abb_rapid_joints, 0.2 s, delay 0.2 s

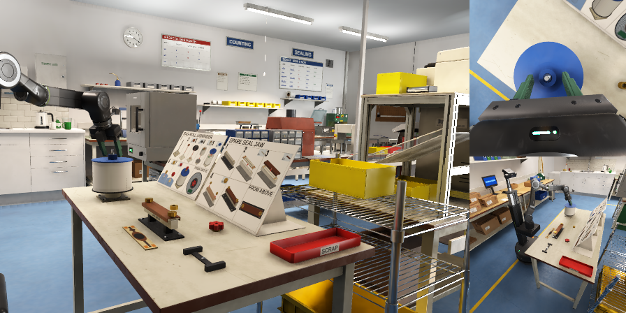R joints -41 25 67 0 62 0, 552 337 187, 32 28 -90, 65 -76 0, 58. Torso joints 265. Base. Camera 153 -1117 350, 56 82 -11, 83 -56 3
MoveAbsJ [-40.5,25.2,67.2,0.5,62.0,-0.4], vmax, fine, tool0;
g_MoveTo 58.5;
Set_torso [264.8];
Set_base [0.0,0.0,0.0];

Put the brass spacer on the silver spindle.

MoveAbsJ [-37.6,20.3,67.5,0.3,66.8,-0.1], vmax, fine, tool0;
Set_base [0.1,0.0,0.0];
